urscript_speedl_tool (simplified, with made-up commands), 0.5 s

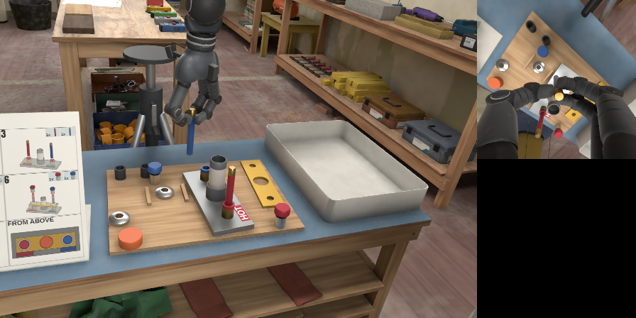R -74 388 835, -8 99 9, 59 -2 81, 2, tips 0 -14 158, 15 10 160, -15 10 160. Camera 582, 5 50 87, 100 -9 0

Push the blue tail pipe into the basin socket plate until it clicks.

speedl(in_tool([-0.056, 0.018, 0.034, 0.00, 0.00, 0.02]), a=5)
rq_move(255)
set_thumb([0.000, -0.002, 0.002])
set_index([0.000, 0.000, 0.002])
set_middle([0.000, 0.000, 0.000])
